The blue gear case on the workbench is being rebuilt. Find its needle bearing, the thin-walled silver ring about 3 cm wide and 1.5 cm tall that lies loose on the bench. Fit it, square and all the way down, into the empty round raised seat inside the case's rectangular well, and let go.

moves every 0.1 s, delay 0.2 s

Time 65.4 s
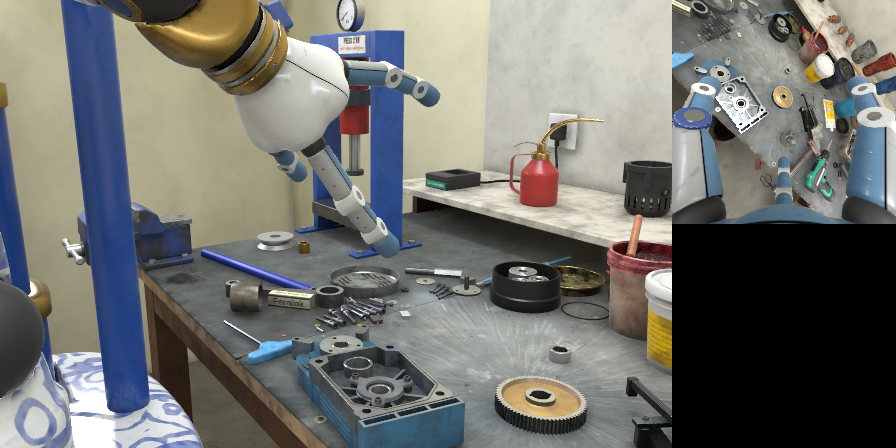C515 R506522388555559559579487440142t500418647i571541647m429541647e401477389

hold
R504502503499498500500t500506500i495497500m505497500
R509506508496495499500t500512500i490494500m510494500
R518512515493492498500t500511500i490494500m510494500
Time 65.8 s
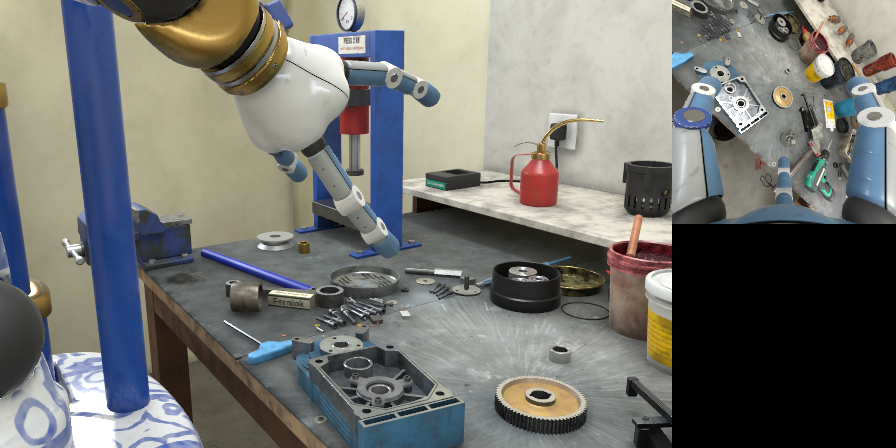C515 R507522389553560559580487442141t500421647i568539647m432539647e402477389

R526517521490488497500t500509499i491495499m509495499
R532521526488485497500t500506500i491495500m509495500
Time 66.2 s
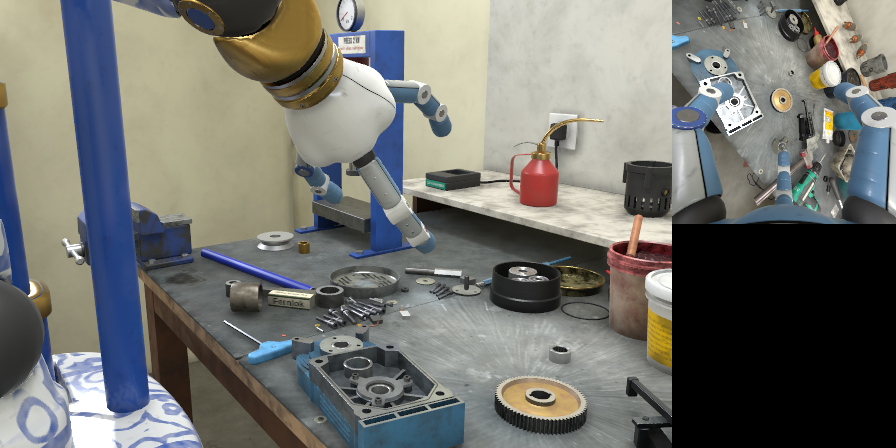C515 R519530399544568559589476461114t500434647i556532647m444532647e412476385

R537523531486482496500t500507500i490494500m510494500
R537524531486483496500t500508500i490494500m510494500
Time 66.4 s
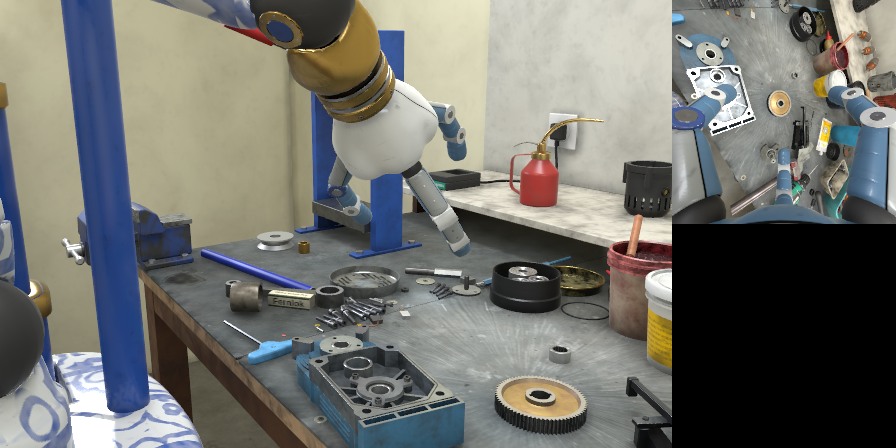C515 R527536405538573557593470477102t500437647i549529647m451529647e422476383

R536523531486483495500t500508500i490494500m510494500
R536523531486483495500t500508500i490494500m510494500
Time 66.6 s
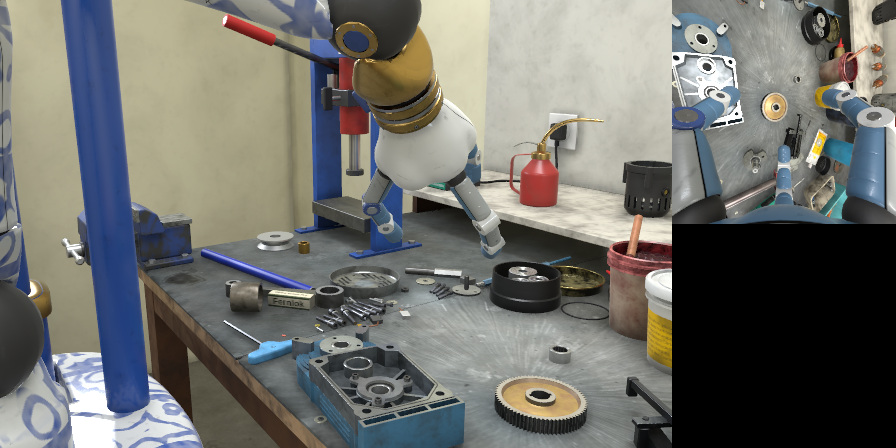C515 R535541412532578553594466493090t500442647i544525647m456525647e432477382

R537524530486483495500t500508500i490494500m510494500
R537524531486483495500t500509500i489494500m511494500
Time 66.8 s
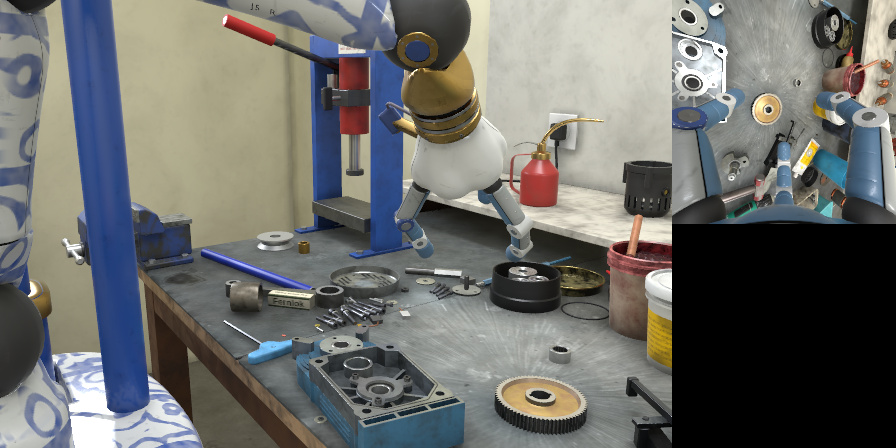C515 R540545417529581550593464505081t500446647i539523647m461523647e442479382

R537524531486483496500t500510500i489494500m511494500
R536525531486483496500t500512500i495497500m505497500
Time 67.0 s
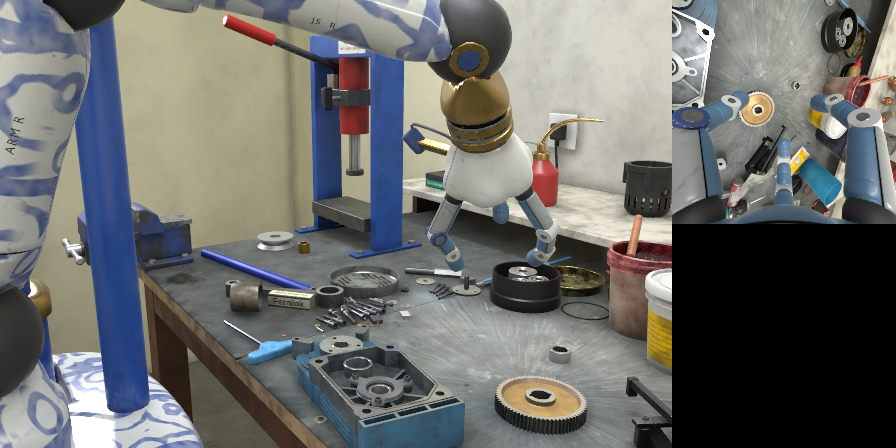C515 R548550423525586545590462521069t500451647i534519647m466519647e453483384

R535527530486482495500t500512500i495497500m505497500
R533530528486483495500t500512500
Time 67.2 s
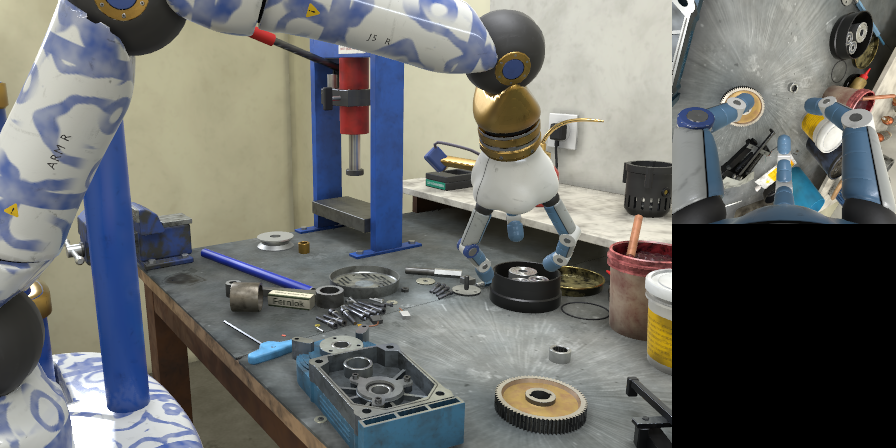C515 R558558432521590537584464541054t500460647i528516647m472516647e464490387

R531533526486483495500t500505499i492495498m508495498
R527537524486483495500t500516494i477487489m523487489
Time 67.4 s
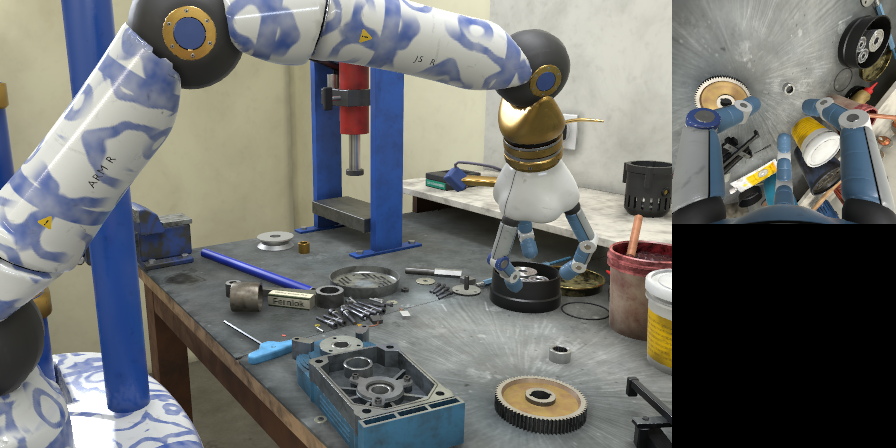C515 R563562436519593532579466551048t500465647i526515647m474515647e473497393

R523538520486484495500t500502500i499499500m501499500
R517533514489487496500t500511497i492495496m509495496
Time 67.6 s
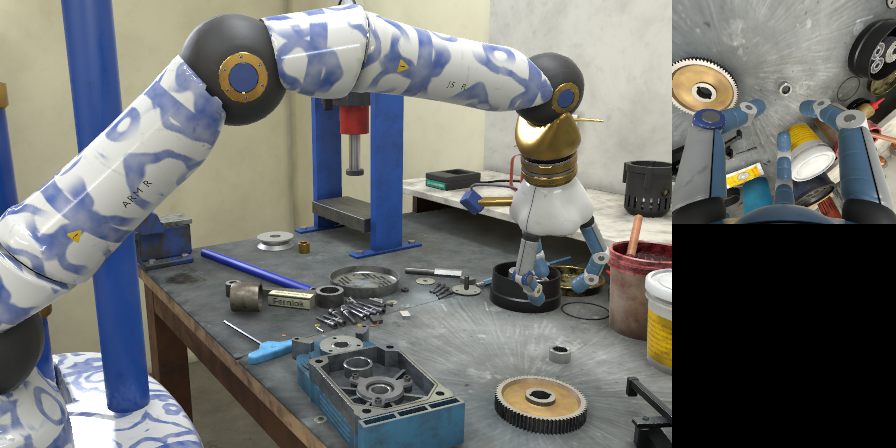C515 R569571441518595525570470565034t500470645i519511645m481511645e481506398

R511525509492491497500t500495503i513507505m487507505
R506514504495495498500t500497502
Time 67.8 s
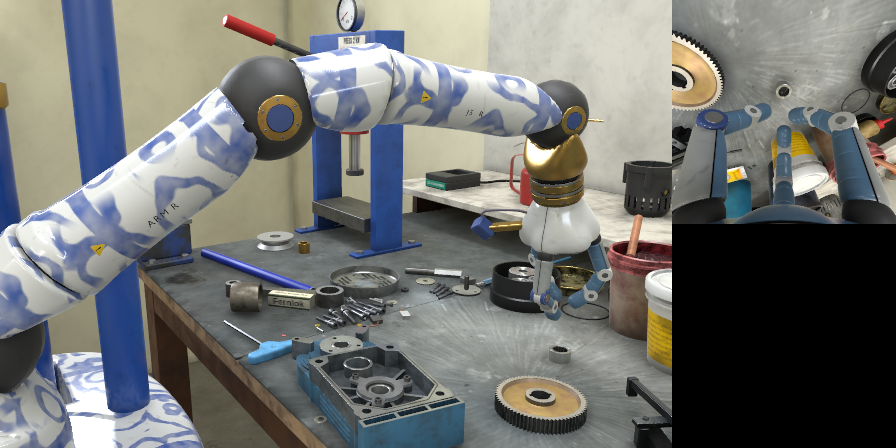C515 R573578444518597519562474574027t500474645i516509644m484509644e486514403

R502505502
hold
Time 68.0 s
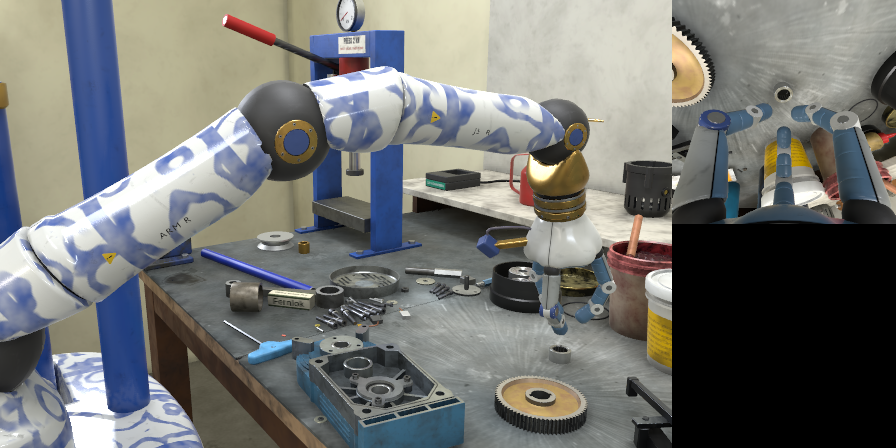C515 R574582446519597515558477578038t500472646i523513646m477513646e487517405

hold
hold
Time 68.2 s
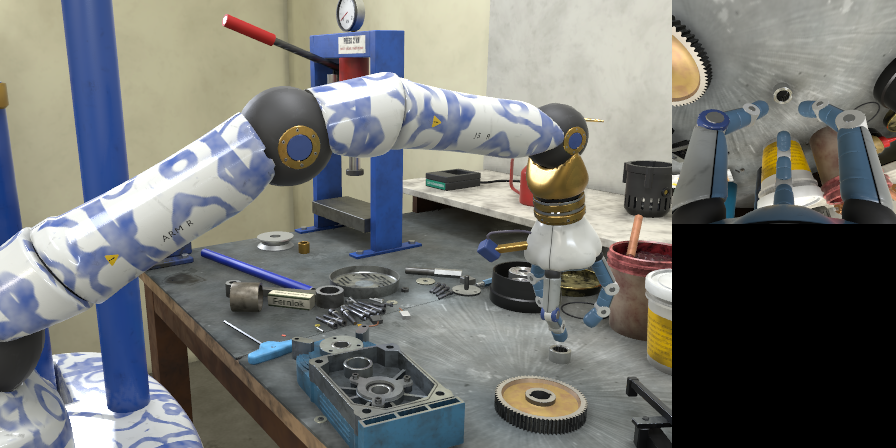C515 R574582446519597515558477578042t500471647i525514646m475514646e487518406

R500500500
R499505500499498503500
R498511501497495506500
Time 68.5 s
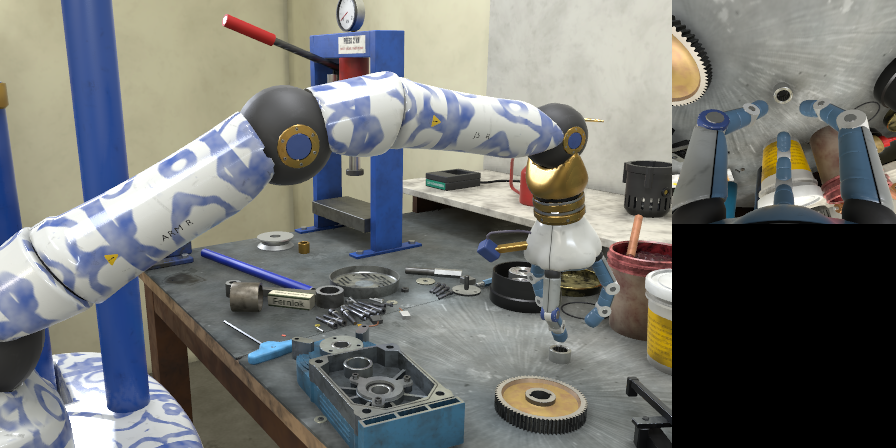C515 R574582446519597515558476578042t500471647i525514646m475514646e487517406

R498518502496494507500
R498521502497495507500
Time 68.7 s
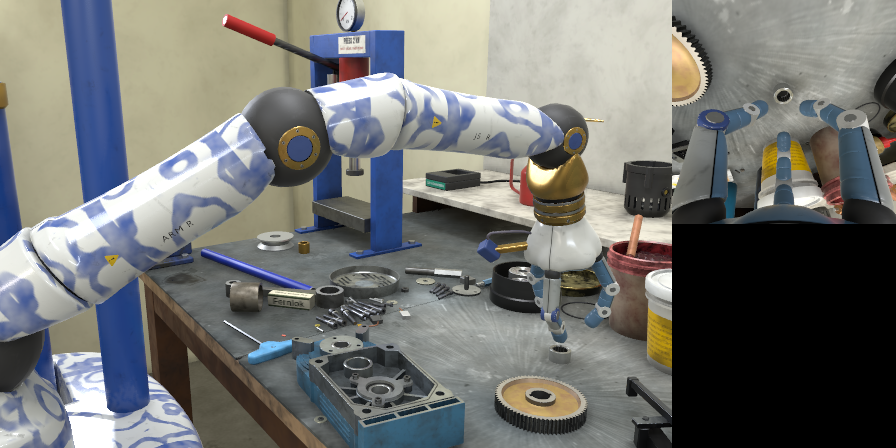C515 R574584446514598514556480580042t500471647i525514646m475514646e490522407

R498518501498497505500
R499513500
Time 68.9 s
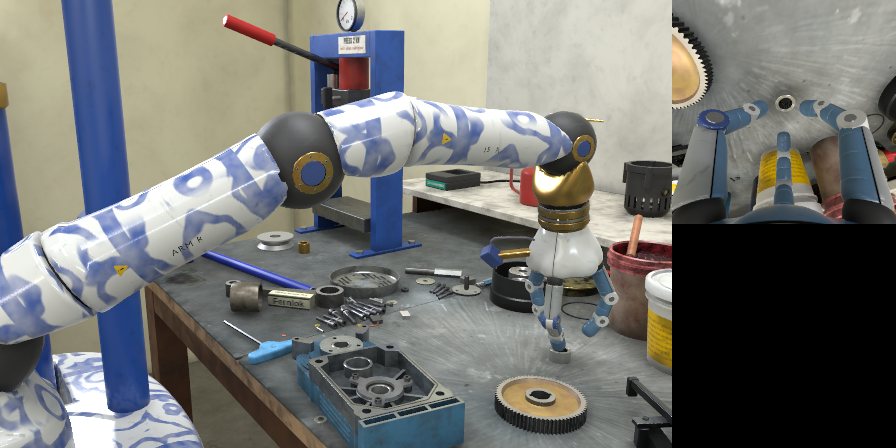C515 R574588446510599512554484582042t500471647i525514646m475514646e492530409

R499506500
hold
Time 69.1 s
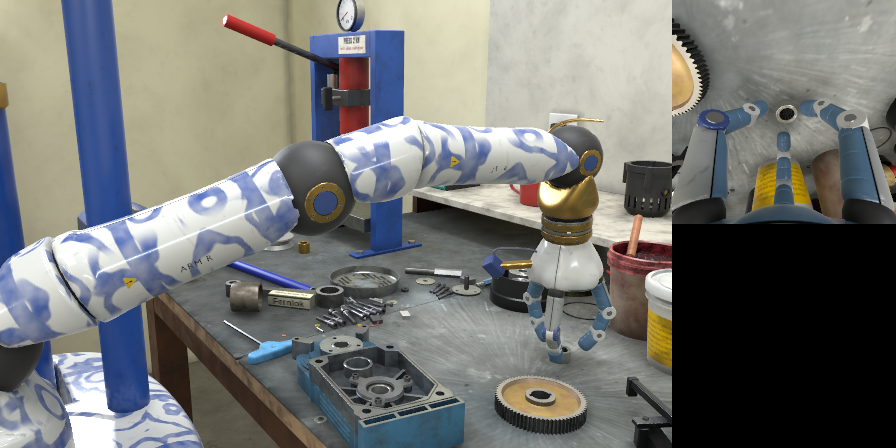C515 R573592446507599511553487584042t500471647i525514646m475514646e493532409

hold
hold
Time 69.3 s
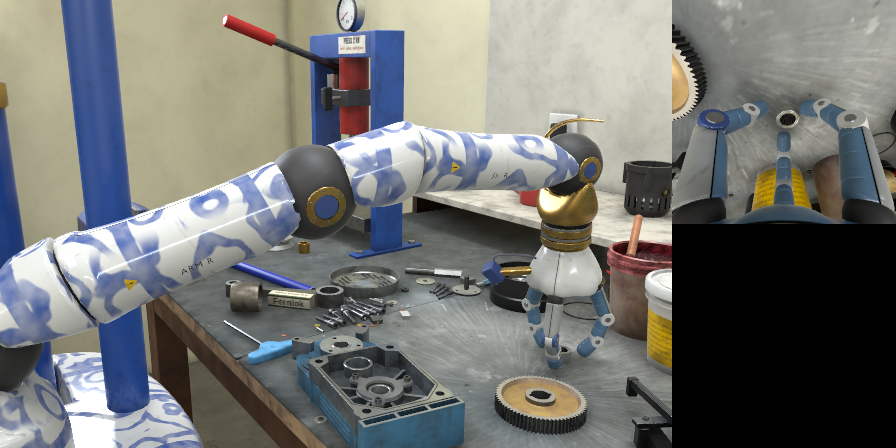C515 R573592446507599511553487584042t500471647i525514646m475514646e493532409

hold
Rt500514500i493496500m507496500
hold
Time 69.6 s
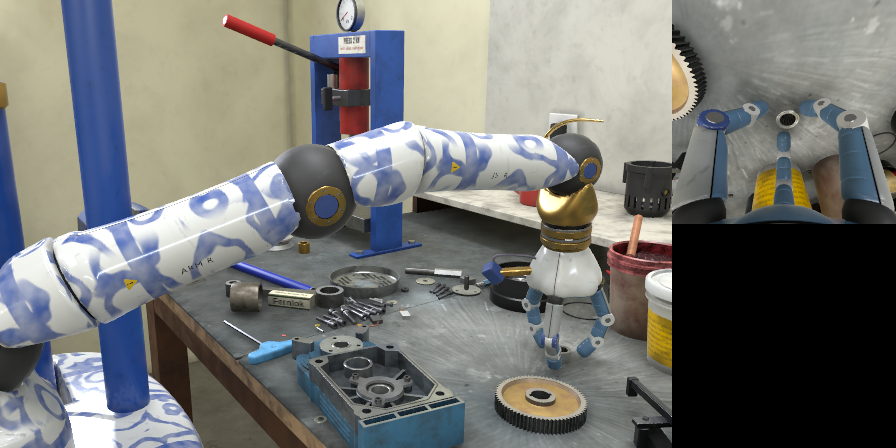C515 R573592446507599511553487584042t500471647i525514646m475514646e493532409

hold
hold
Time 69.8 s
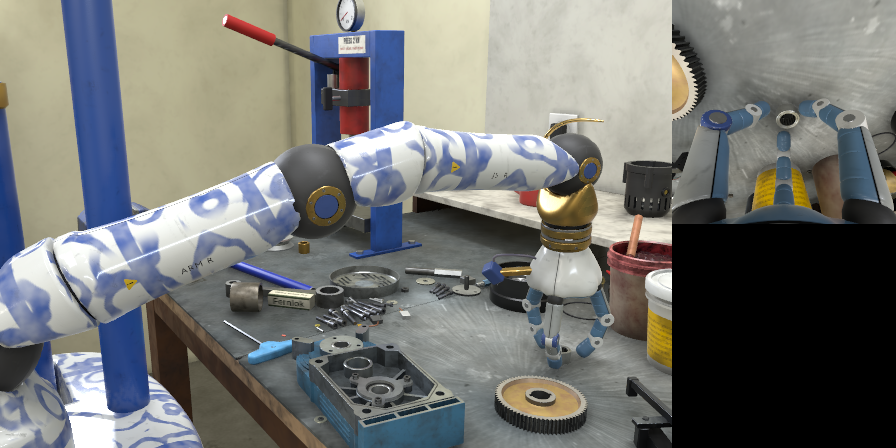C515 R573592446507599511553487584027t500483647i520511647m480511647e493532409

Rt500502499i497499500m502499500
Rt500503499i495498500m504499500
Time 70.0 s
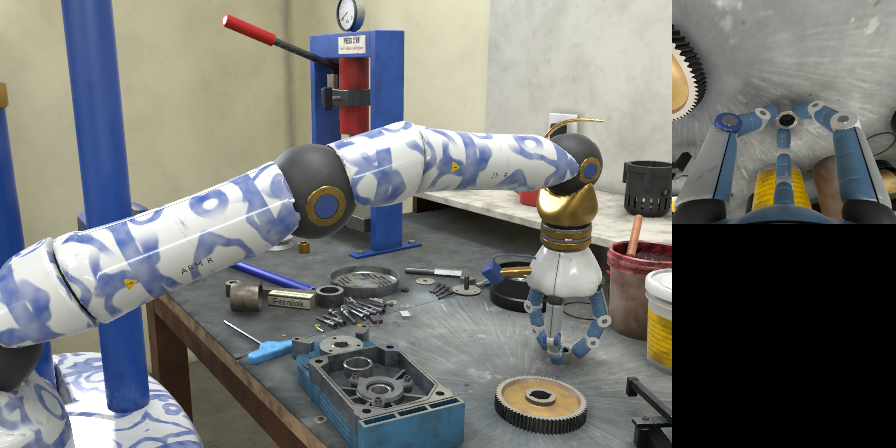C515 R573592446507599511553487584025t500484647i520511647m480511647e493532409

Rt500504498i494497499m505498499
Rt500505498i493497498m506497499
Rt500505497i492496496m507497497
Rt500506497i491496495m508496496
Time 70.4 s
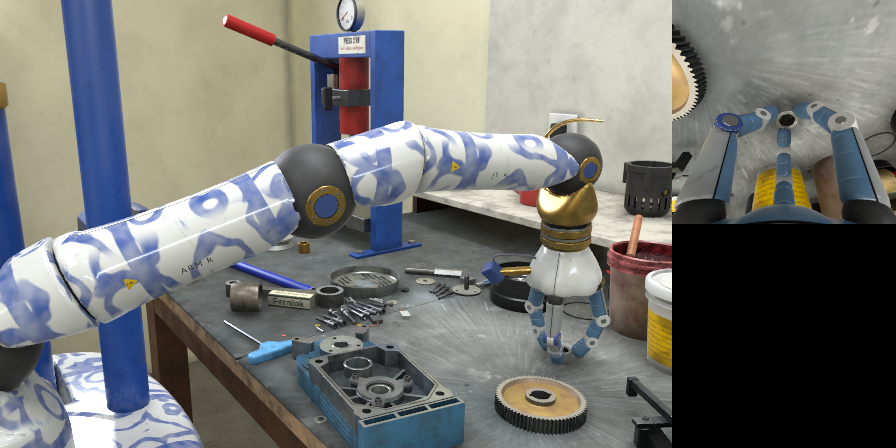C515 R573592446507599511553487584024t500484647i519511648m481511648e493532409

hold
hold
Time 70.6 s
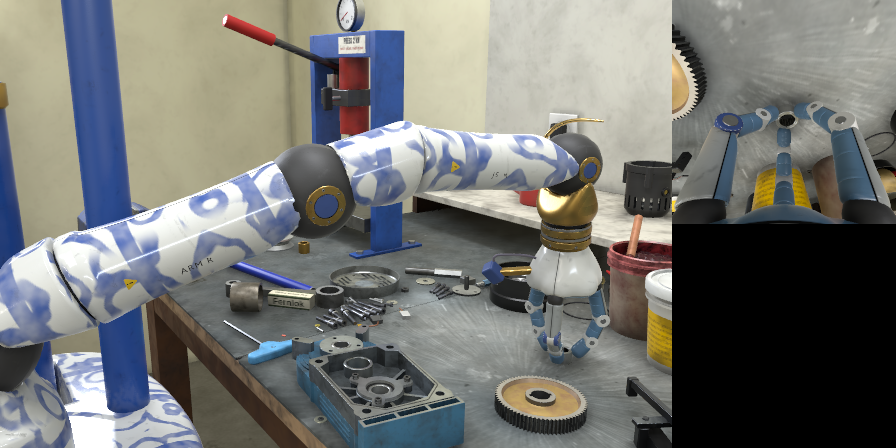C515 R573592446507599511553487584023t500485646i519511647m481511647e493532409

R500493500
R500485500
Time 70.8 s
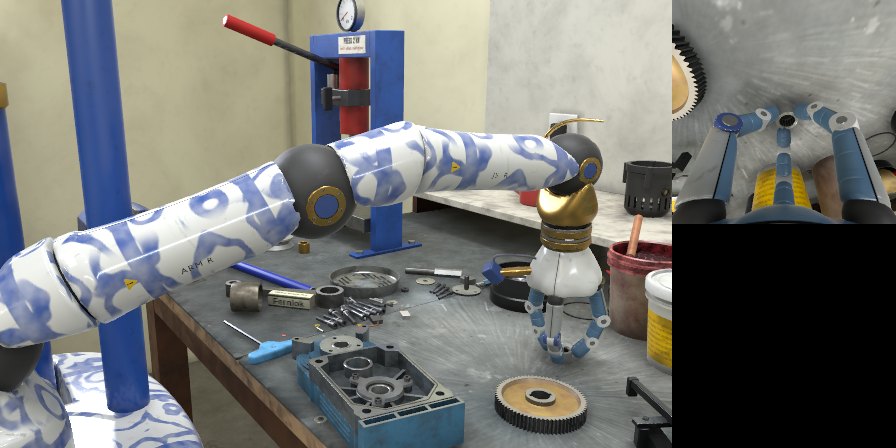C515 R573592446507599511553487584023t500485646i518511646m481511647e493532409

R499475500501500499500
R497467499501498498500
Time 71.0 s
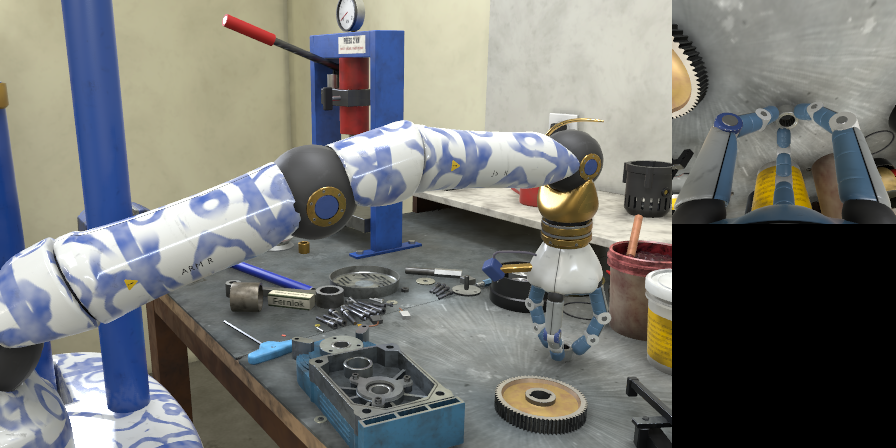C515 R573588446507599511553487584023t500485646i518511646m481511647e493532410

R488462495500492501500
R479465493499487504500
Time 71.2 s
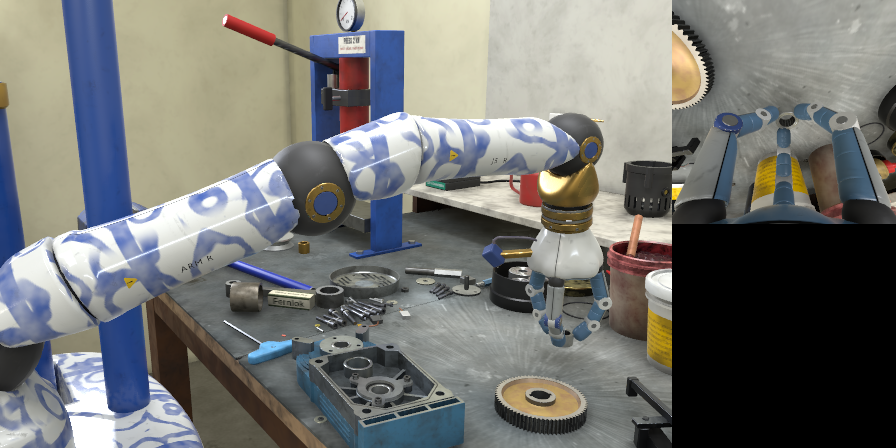C515 R573582446508599512552485584023t500485646i518511646m481511647e492529409

R471477490499484504500
R463489488499482504500
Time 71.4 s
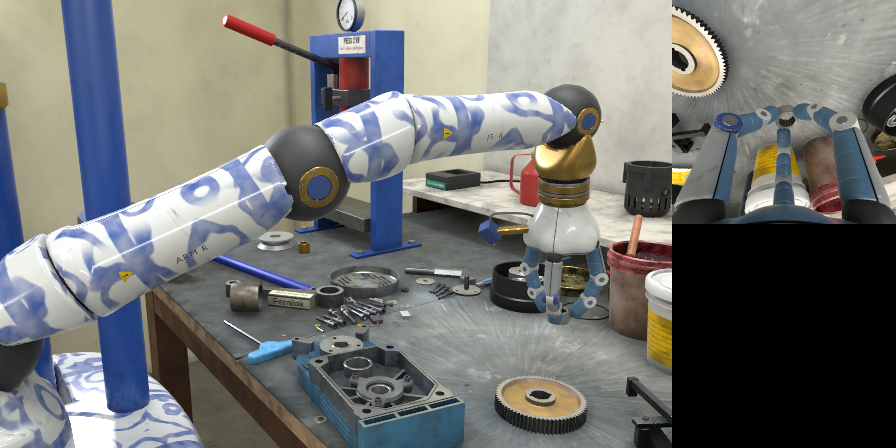C515 R568575445505599512544487589023t500485646i518511646m481511647e490524408

R458496486499481504500e471453484
R456499486499481504500
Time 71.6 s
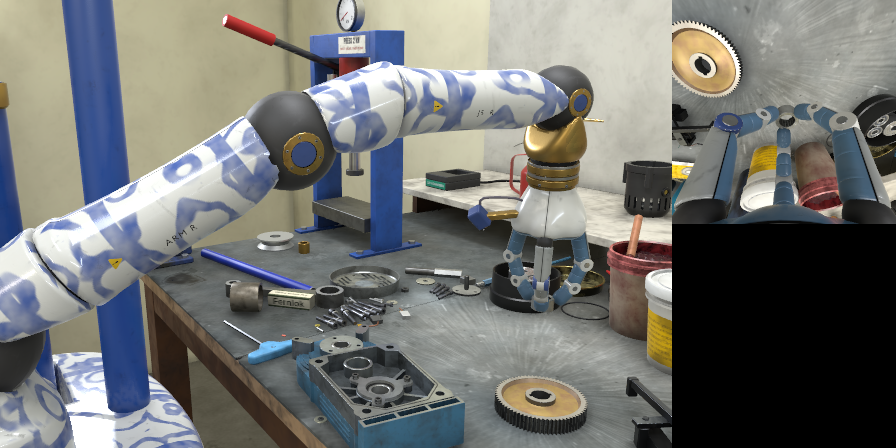C515 R558572441500599512529489595023t500485646i518511646m481511647e485513403

R455500485499480504500
R455500485500480504500
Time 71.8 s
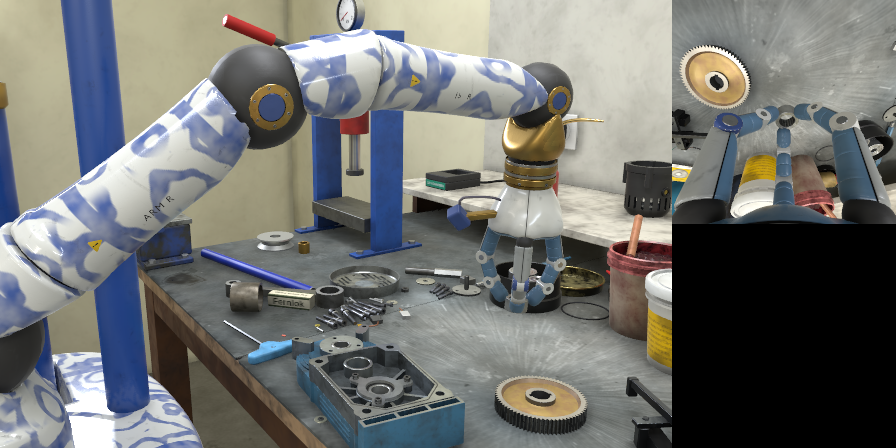C515 R551572439497599511519490598023t500485646i518511646m481511647e478503400

R455500485500480504500
R455500486499480504500
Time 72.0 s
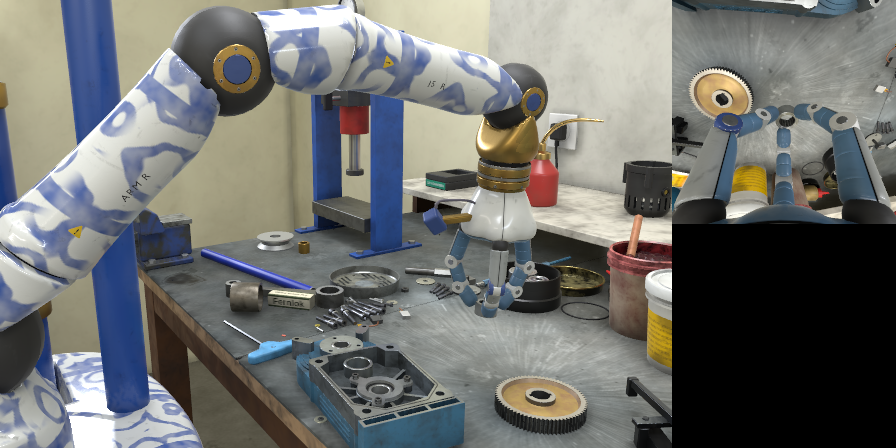C515 R541572436494599510504490599023t500485646i518511646m481511647e472497397

R455500486499480504500
R455500485499480504500
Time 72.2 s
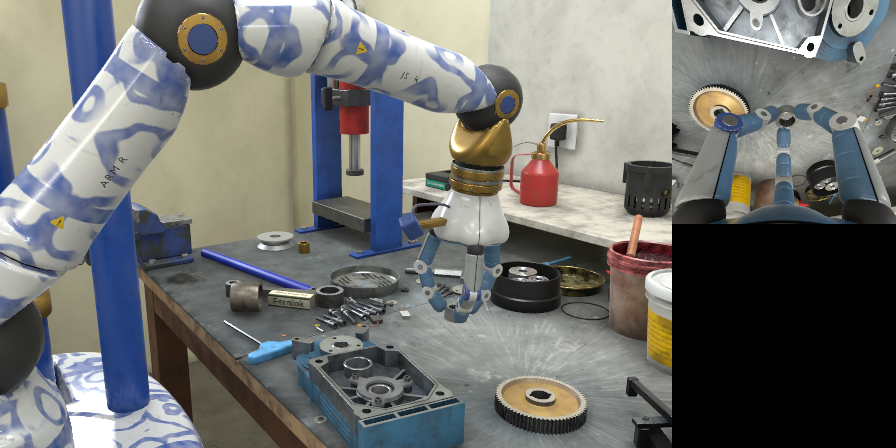C515 R531572433491599508489491599023t500485646i518511646m481511647e466491394

R457501486499483504500
R459503487499487503500
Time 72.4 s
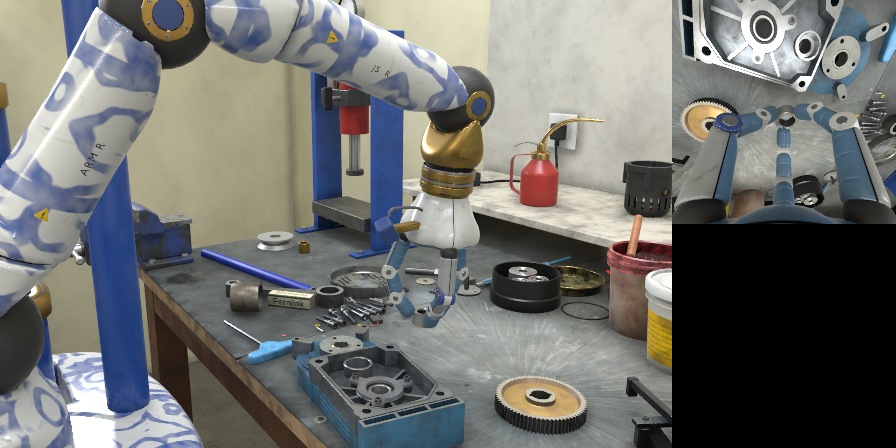C515 R519573429487599506472491595023t500485646i518511646m481510647e459487391

R468507490500492502500
R479509493500497502500
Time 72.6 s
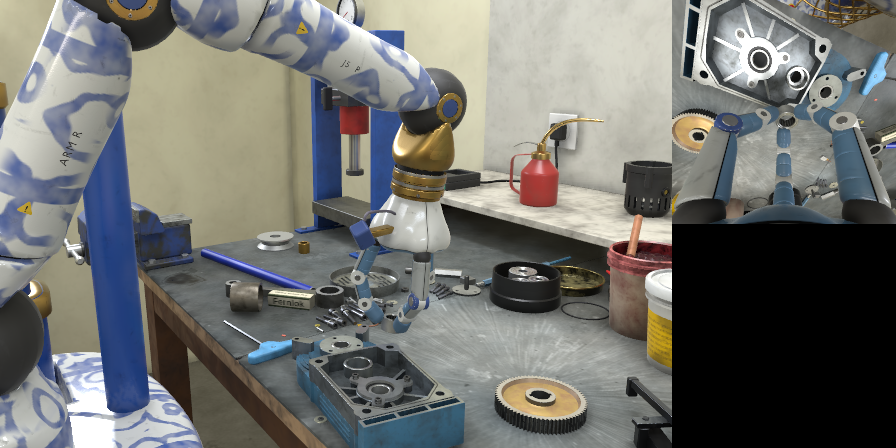C515 R510574426485599504464491593023t500485646i518511646m481510647e453484390

R491508497
R497504499
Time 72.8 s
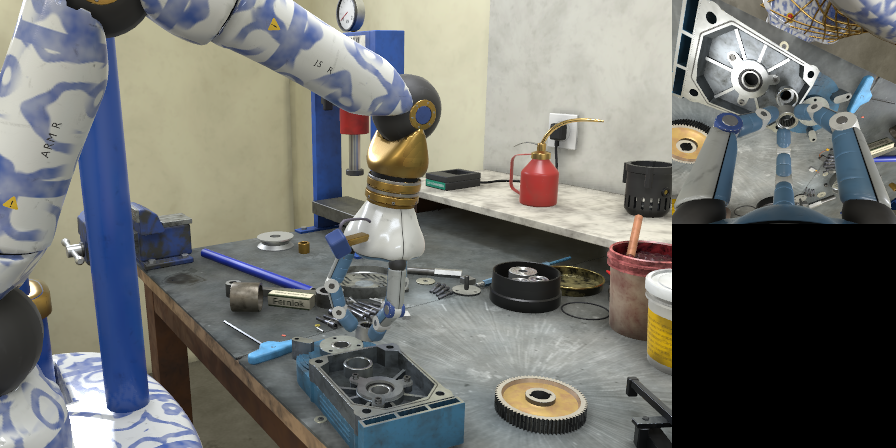C515 R507576425484599504463490592023t500485646i518511646m481510647e450482389

hold
hold
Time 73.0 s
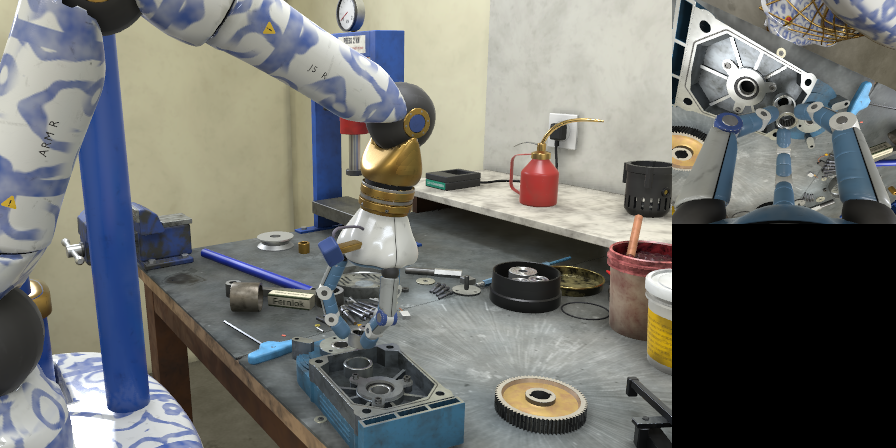C515 R507576425484599504463490592023t500485646i518511646m481510647e450482389

hold
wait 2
R499504501500500498500
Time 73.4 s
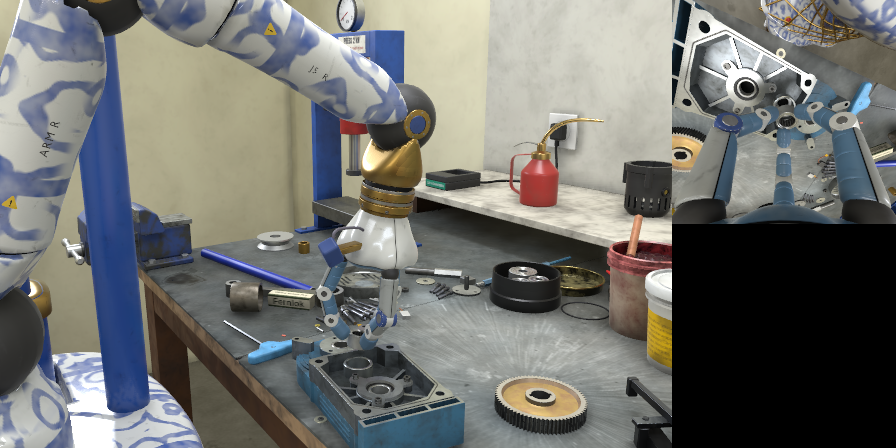C515 R507577425484599504463490592023t500485646i518511646m481510647e450482389

R498509501501500497500
R498511501501500497500
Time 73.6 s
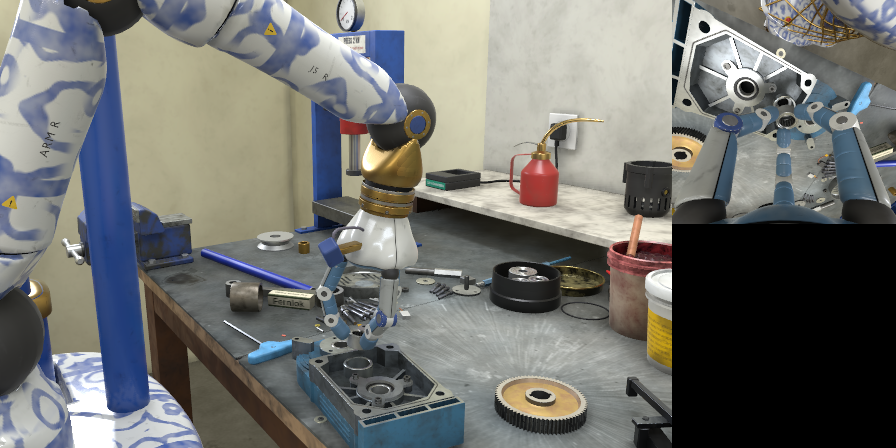C515 R507577425485599504463491592023t500485646i518511646m481510647e450482389

R499510501
R499506501
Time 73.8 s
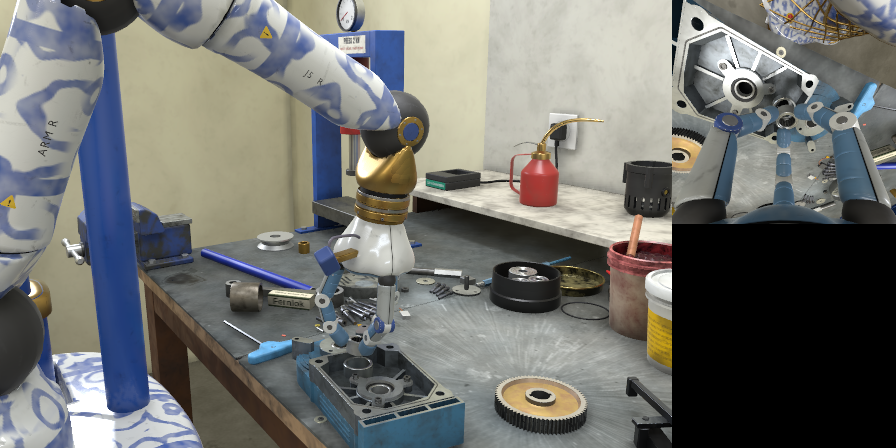C515 R506580425487599505463491592023t500485646i518511646m481510647e450482389

hold
hold
